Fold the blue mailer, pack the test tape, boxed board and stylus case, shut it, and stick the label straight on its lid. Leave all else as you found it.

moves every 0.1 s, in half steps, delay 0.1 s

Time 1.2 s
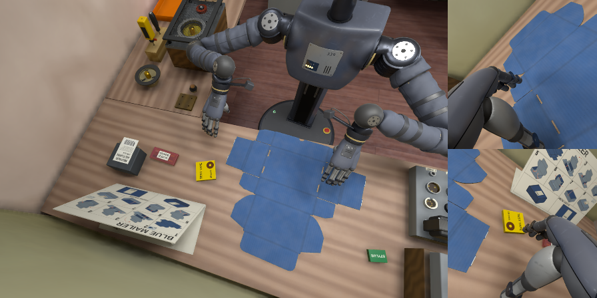C566 R476693362500600500454500411096t515488623i521606624m504606625r487607622l472604602e450681446 L575701316500600500546500589096t515512623i521394624m504394625r487393622l472396602e662677322

hold
R500496500 L500496500
R500484500e500484500 L500484500e500484500
R500468500e500468500 L500468500e500468500
R500456500e500458500 L500456500e500458500
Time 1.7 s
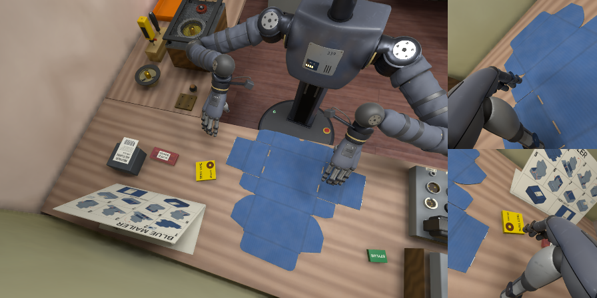C566 R476691362500600500454500411096t515488623i521606624m504606625r487607622l472604602e450680446 L575699316500600500546500589096t515512623i521394624m504394625r488393622l472396602e662676322

R502448501e500454496 L502448501e498454499
R502448501e499454497 L500448500e498452499
R500454500e500454500 L500452500e498454499
R500456500e500456500 L499456502e500456500
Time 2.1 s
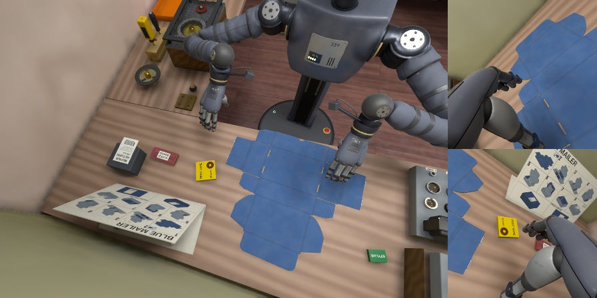C566 R476680362500600500454500411096t515488623i521606624m504606625r487607622l472604602e450671445 L575688316500600500546500589096t515512623i521394624m504394625r487393622l472396602e662666322

R500454500e500456500 L499454502e500454500
R500454500e500454500 L500456500e500454500
R500458500e499456502 L500458500e502456501
R500464500e500458504 L500462500e502460501
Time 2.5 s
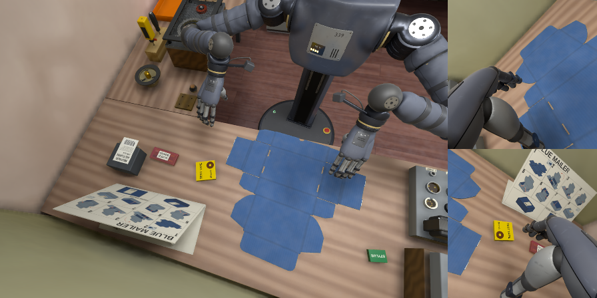C566 R476670362500600500454500411096t515488623i521606624m504606625r487607622l472604602e450661445 L575678316500600500546500589096t515512623i521394624m504394625r488393622l472396602e661656322

R500474500e500464507 L500472500e503466502
R500486500
L502498501
R500500500
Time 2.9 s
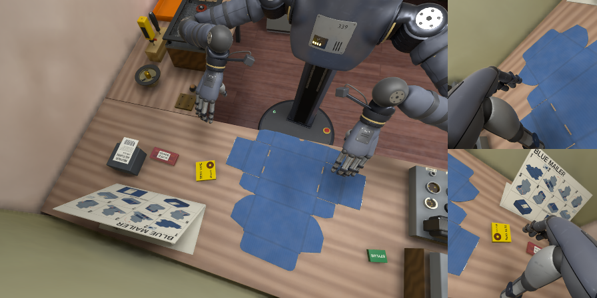C566 R476665362500600500454500411096t515488623i521606624m504606625r487607622l472604602e450653446 L575674316500600500546500589096t515512623i521394624m504394625r487393622l472396602e662650322

hold
hold
hold
B500500491
B500500476
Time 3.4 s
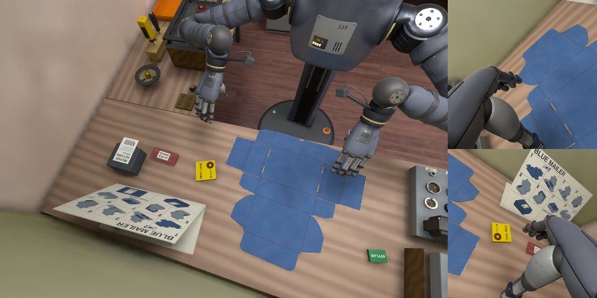C566 R476665362500600500454500411096t515488623i521606624m504606625r487607622l472604602e450654446 L575673316500600500546500589096t515512623i521394624m504394625r488393622l472396602e662650322

L497500501 B500500457
R495500504 L495498501 B500500444
B500500437
B500500437
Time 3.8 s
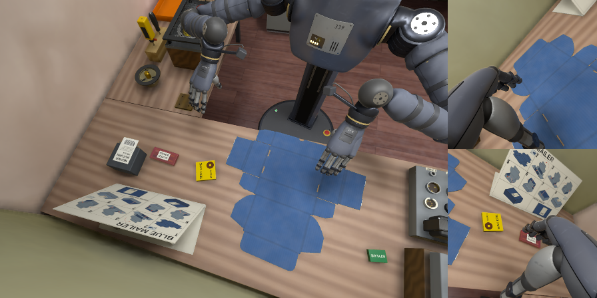C566 R468665375500600500444500417096t515488623i521606624m504606625r487607622l472604602e452654461 L561674318500600500556500583096t515512623i521394624m504394625r487393622l472396602e648650315

R502498501 L502500501 B500500443
B500500454
B500500471
R502500497 B499500488
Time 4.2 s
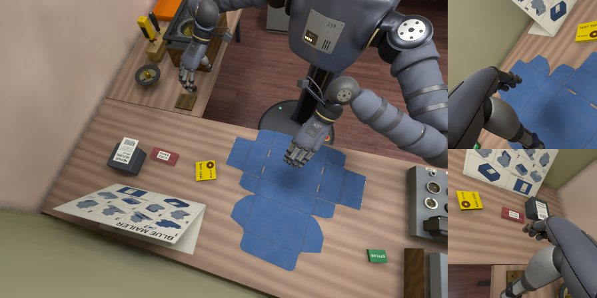C566 R459665397500600500431500428096t515488623i521606624m504606625r487607622l472604602e458654485 L541673325500600500569500572096t515512623i521394624m504394625r488393622l472396602e626650306

L504500498 B490500499
B475500502
B460500501
B450500500
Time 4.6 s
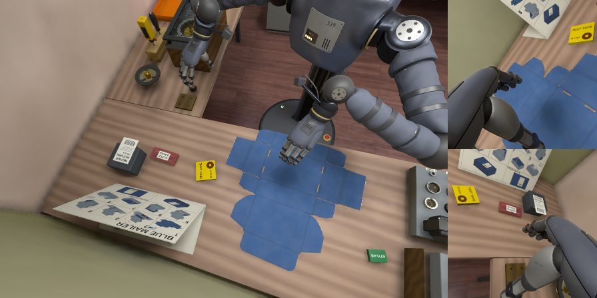C566 R460666401501600501429501429096t515488623i521606624m504606625r487607622l472604602e462654490 L541674327501600500570499571096t515512623i521394624m504394625r487393622l472396602e627650309

B445500499
B447500499
B455500499
B468500500
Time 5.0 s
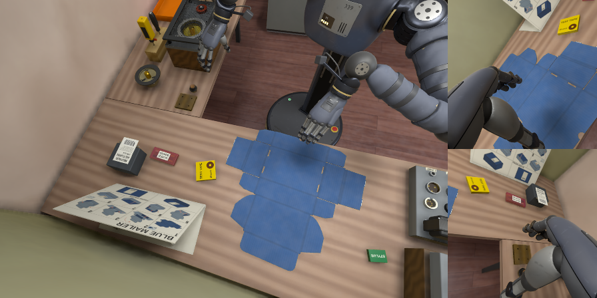C566 R478665419500600500429500429096t515488623i521606624m504606625r487607622l472604602e478654506 L558673345500600500571500571096t515512623i521394624m504394625r487393622l472396602e643650325

B484500500
B496500506
B501500520
R497502494 B501500539
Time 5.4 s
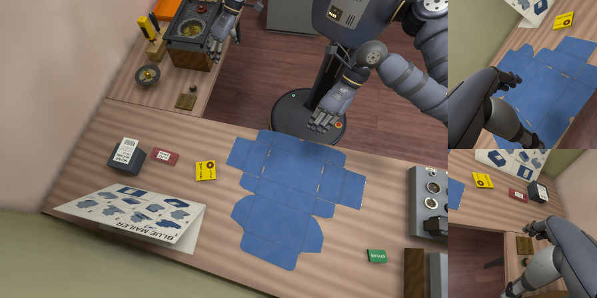C566 R484665424500600500430500429096t515488623i521606624m504606625r487607622l472604602e483654510 L565673351500600500570500572096t515512623i521394624m504394625r488393622l472396602e652650332

R505498496 L505500499 B500500554
B500500563
L507498500 B500500566
B500500563
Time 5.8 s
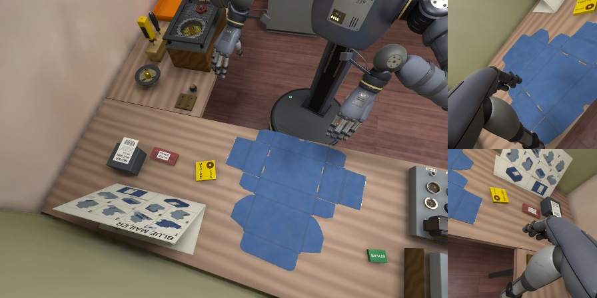C566 R493665402500600500443500418096t515488623i521606624m504606625r487607622l472604602e477654485 L585673344500600500557500582096t515512623i521394624m504394625r487393622l472396602e675650341

B500500553
L497500501 B500500539
B500500521
L496498502
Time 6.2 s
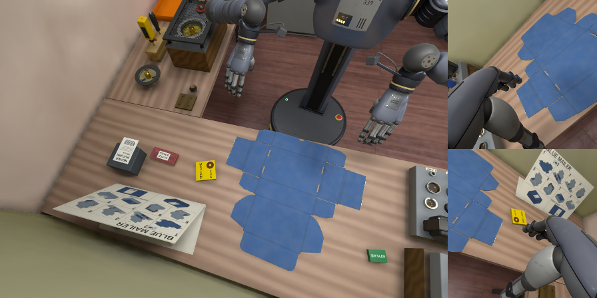C566 R502665386500600500454500411096t515488623i521606624m504606625r487607622l472604602e475654470 L601673341500600500545500589096t515512623i521394624m504394625r487393622l472396602e688650348

R496500502
hold
R499500502
hold
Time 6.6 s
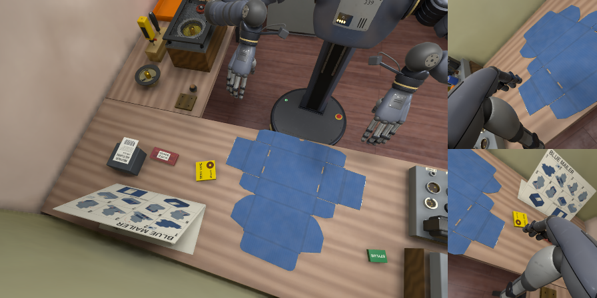C566 R502665385500600500455500411096t515488623i521606624m504606625r487607622l472604602e475654468 L602673341500600500544500590096t515512623i521394624m504394625r488393622l472396602e689650349

hold
hold
hold
R498510487500498500500t500503501i500498501m500499500r500499500l500499500 L495508488499502502500t500497501i500502501m500501500r500502500l500501501
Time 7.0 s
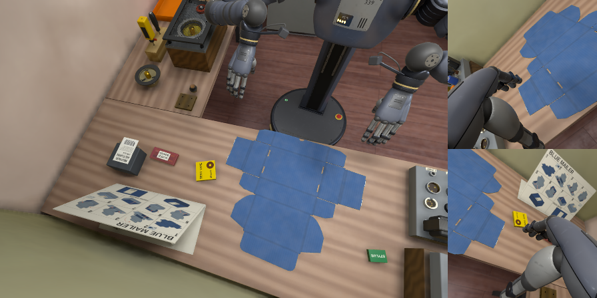C566 R502665385500600500455500411096t515488623i521606624m504606625r487607622l472604602e475654469 L602673341500600500545500590096t515512623i521394624m504394625r487393622l472396602e689650349

R495520472497494501500t500510503i500495502m500497501r500496500l500497502 L492518474497504501500t500490503i500505502m500503501r500504500l500503502
R494530455496490500500t500504501i500498501m500499500l500498501 L486528460497506501500t500496501i500502501m500501500
R490538446495490501500t500517503i500491502m500494500r500495500l500497502 L481532452496508502500t500483503i500509502m500506500r500505500l500503502
R489542443495490501500t500500499i500499500m500498500l500499500 L481536450495508504500t500500499i500501500m500502500r500503500
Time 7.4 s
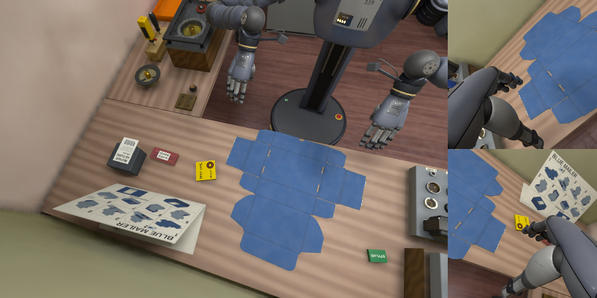C566 R502669380500600499459499409093t515494625i521602626m504604626r488603622l472603603e476656467 L600677336500600499547501588094t515506625i521398626m504396626r488397622l472398604e690651349

R489540443495488501500t500501499i500497500m500496500r500495500l500497501 L482536448495508504500t500499499i500503500m500504500r500505500l500503502
R492540442495488501500m500500499 L483534449495508504500t500504499m500501500
R490542441495490501500t500509501i500495501m500496500r500495500l500498501 L482534451495506504500t500490501i500506501m500505500r500505500l500504502
R489542443495490501500t500502500i500499500r500497500l499500500 L481534450495506504500t500498500i500501500m500502500
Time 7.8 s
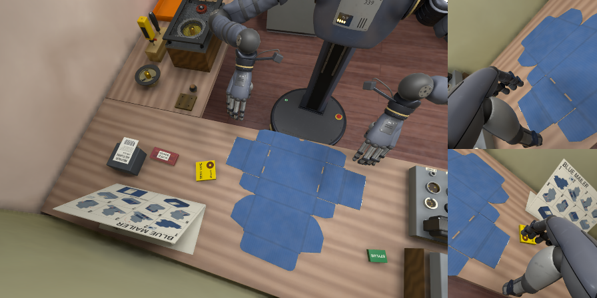C566 R500678367500600495467495406086t515497624i521598626m504601625r488598622l473596607e478662461 L597684324497600496552505585087t515503625i521402626m504400626r488402622l472402606e690655351

R489540443495488501500t500503500i500498499m500495500r500495500l499499501 L481534450495508504500t500498499i500502499m500504499r500505500l500503501
R489540443493488500500m500495500 L482534451495508504500t500501499m500504500
R492542442492490502500t500502500i500498500m500495500r500495500l500497501 L482536451495508504500t500498499i500502499m500505500r500505500l500503501
R489542443494490503500t500503500i500495500m500495500 L481534450495508504500t500497500i500505500m500505500l500503501e486508496
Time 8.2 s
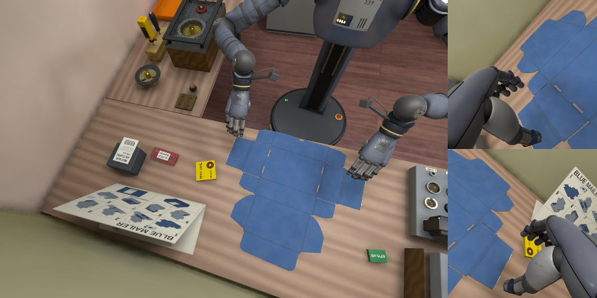C566 R497688353500600491476491403078t515502625i521595625m504595625r488593622l472593608e482668454 L592693312494600493557509581078t515498625i521405625m504405625r488407622l472406607e688659351

R490540441495488501500m500495500r500495500l500496501 L481534450496508502500t500496500i500506500m500505500r500505500l500505502
R490538441495488501500t500503500m500495500 L481534450495508504500t500496500i500506500m500505500
R489540443493490500500t500503500i500496500m500495500r500495500l500496501 L482534451495508504500t500495500i500505500m500505500r500505500l500505501
R489540443493490500500i500496500m500495500 L483534449495506504500t500496500i500505500m500505500
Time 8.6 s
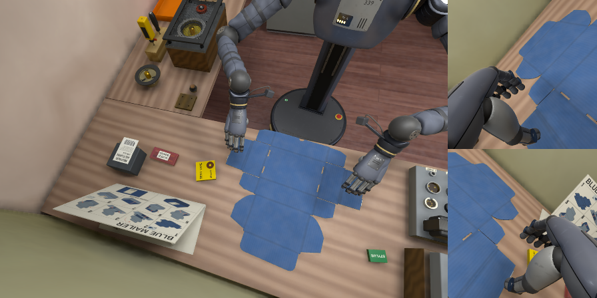C566 R495696341499599488484488402070t515505625i521590625m504590625r488588622l472589609e485670448 L588699302491599491562513578069t515494624i521411625m504410625r488412622l472410609e685661350

R491542444495488501500t500503500i500495500m500495500r500495500l500495500 L482534451495506504500t500496500i500506500m500505500r500505500l500504500
R489540443495488501500t500503500i500496500m500495500 L482536451495508504500t500496500m500505500l500503500
R489540443495490501500t500507500i500495500m500495500r500495500l500496500 L481536450496508502500t500495500m500501500r500505500l500504500
R490540441494490503500t500503500i500495500m500495500r500496500l500497500 L481534450496508502500t501480497i500510499m500505499l500503500
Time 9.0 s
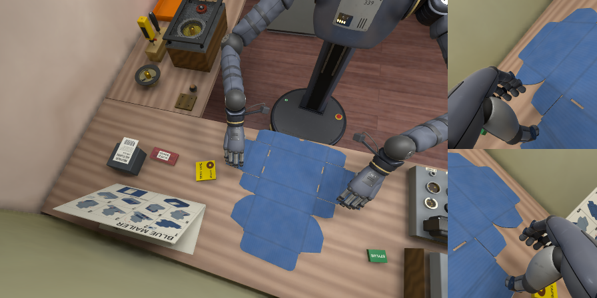C566 R494705329500599484492484402061t515508625i521585625m504584625r488583622l472584609e490672439 L585707291488599488565516574058t515490624i521418625m504416625r488417622l472416609e679664349

R490542441494488503500t500506500i500495500m500495500r500495500l500495500 L481532450494508503500t500496500i500505500m500505500r500505500l500504500
R489540443493488500500i500495500m500495500r500496500 L482534451494506503500t499498500i500504500l500504500
R490540446493490500500i500495500m500496500r500496500l500497500 L483534453495506504500t499504501i500501500m500504500r500504500l500504500e457502494
R492542458495492501500t500504500i500496500l500498500 L487536462496506502500t500499500i500501500m499500500
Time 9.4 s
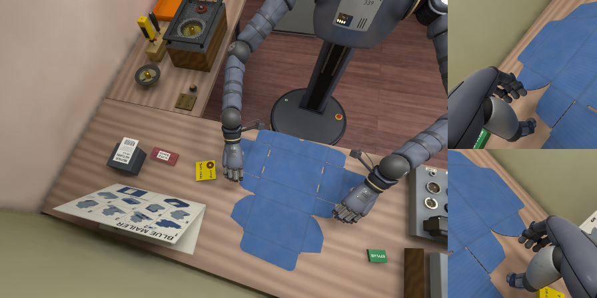C566 R492714316501598480501480402049t515514625i521579626m504577625r488577622l472579609e498673428 L581715280486598486569520569043t515481624i521424625m504421625r488422622l472421609e670666348

R494542471t500504499 L491538472496504502500t501488498i500506499m500502499
R496536486499498502500t501515498i500493499m500496499 L496536486t500497500i500501500m500501500
R500528496t500502500i500499500m500499500 L499528497t501489498i500506499m500505499
R499522502 L499522502t499507501i500497501m500502501
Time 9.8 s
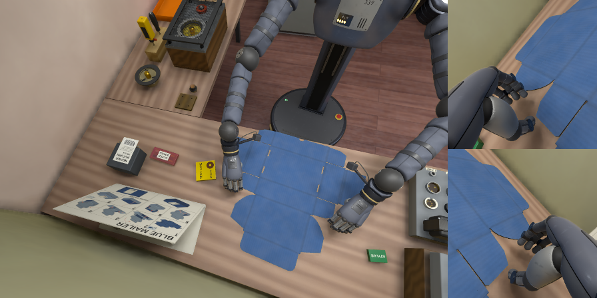C566 R490723309502597478505478403039t515520624i521574625m504574625r488575622l472577609e505672419 L578723273484597485571522567034t516474623i521428624m504423625r488425622l472423609e663667348

R499518502m500502500 L501518503
R500512500 L500510500i500496501
Ri500501500
L500500500
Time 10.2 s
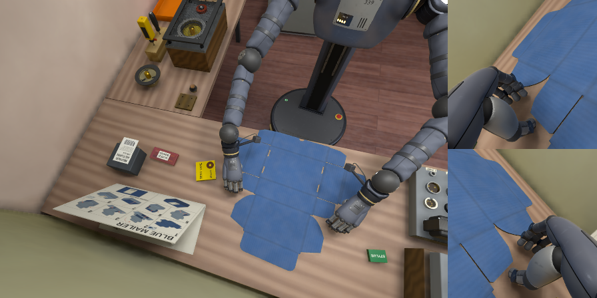C566 R490727309501597477505477403040t515519625i521574626m504575625r488575622l472577609e507672418 L578727274484597484571522567040t515480624i521425625m504425625r488425622l472423609e662669348

hold
hold
R499502502 L502502501
R500504500 L502504501
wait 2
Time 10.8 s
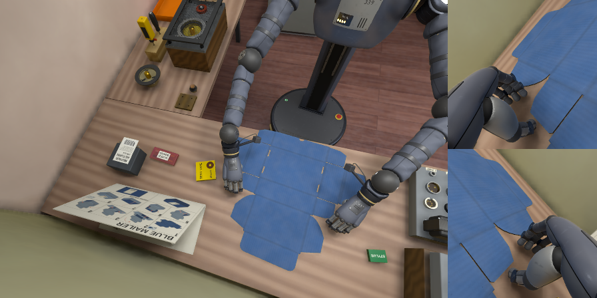C566 R490727309501597477505477403040t515520625i521575626m504575625r488575622l472577609e507672418 L579727274484597484571523567040t515480624i521425625m504425626r488425622l472423609e662669348

hold
R500506500 L498506499
R500508500t500499500 Lt501501501
L500508500
hold
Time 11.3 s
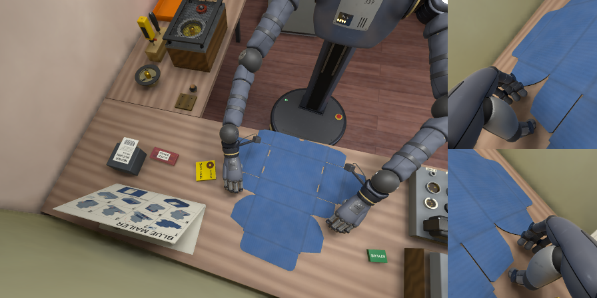C566 R490727309501597477505477403040t515520624i521575626m504575625r488575622l472577609e507672418 L579727274484597484571523567040t515480624i521425625m504425626r488425622l472423609e662669348

Rt500498500 Lt501502500
hold
L498508499t501503500
R504508498t500498500 L494508499
R507508495 L488508500
R509508492t501498500 L485508503
R513508489 L482510503
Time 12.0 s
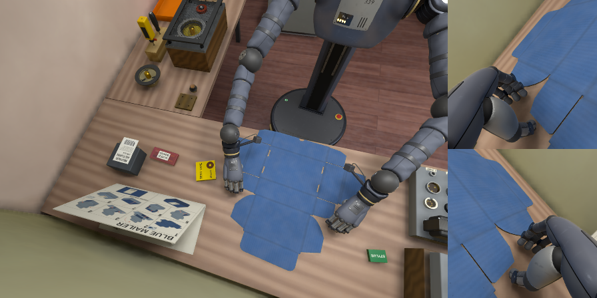C566 R491727309501597477505477403041t513519624i521575626m504575625r488575622l472577609e508672418 L578727274484597484571522567042t514482624i521425625m504425626r488425622l472423609e661669348

R513510489 L483510502t503501501
R511510493t503499501 L486510501
R507510495t504500501
R505508496 L492512502t505498500
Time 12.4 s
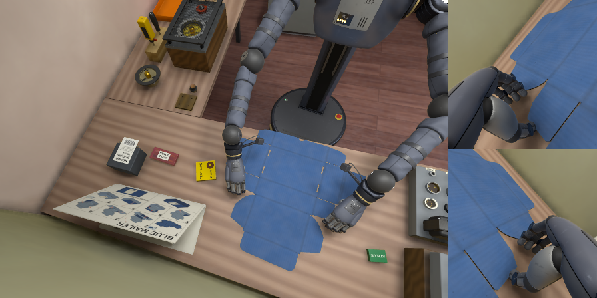C566 R493727307501597477505477403042t512517624i521575626m504575625r488575622l472577609e509672416 L575726274484597484571522567044t512484625i521425625m504425626r488425622l472423609e659669348

R504506498t506501501 L494508503t506496500
R504502498t507502501 L494504503t507496500
R504498498 L495498501t508495500
R504492498t508503500 L495492501t509495500
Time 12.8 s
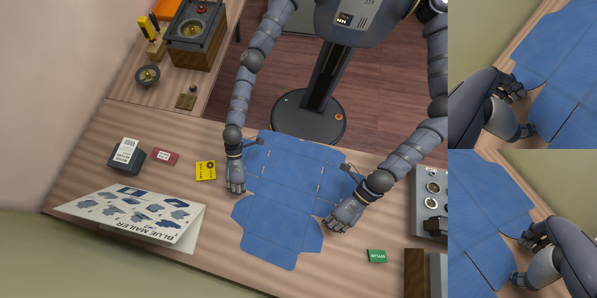C566 R493726307501597478505478403043t512517625i521575626m504575625r488575622l472577609e509672417 L575727274485598484571522567044t512484625i521425625m504425626r488425622l472423609e659669348

R506486497 L492486502t509494500
R508482498t508504499 L493482505t508494499
R512486503499498497500t508505499 L498486515501498503500t508493499
R517494507499496497500t509506499 L506494526501496503500t509493499
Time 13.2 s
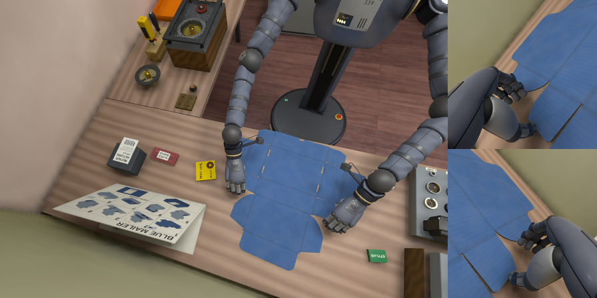C566 R493724307500597478505478403044t513515625i521575626m504575625r488575622l472577609e508672417 L575725274485598484571522567043t513484625i521425625m504425626r488425622l472423609e660668348

R520498514498496499500t509507500e482510522 L510498538501494503500t509493499
R524496519498494499500t509508500 L513496545501494503500
R525496521499492497500t510508500 L516496548501492503500
R526496520499492497500t510508499 L518496549501492503500t510494500e544508512
